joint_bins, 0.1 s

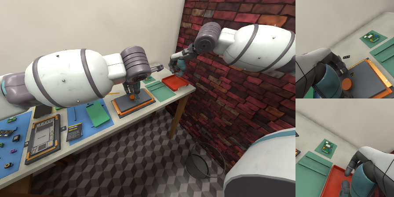R joints 9 87 34 124 67 -68 42, 629 -480 90, -1 0 -100, 99 -11 -1, 4, tips 24 41 133, 26 76 136, 8 54 93. L joints 122 11 -87 114 50 -101 98, 635 -189 59, 1 0 -100, -100 -1 -1, 60, tips 21 -18 153, 33 -98 154, 9 -98 154. Torso joints 276. Base. Camera 248 -43 428, 60 -38 -70, -53 -85 0

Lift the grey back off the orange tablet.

128 128 128 128 128 128 128 9 128 128 128 128 128 128 128 128 128 128 128 126 128 128 129 129 128 128 128 128 128 128 128 128 128 128 128 128 128 128
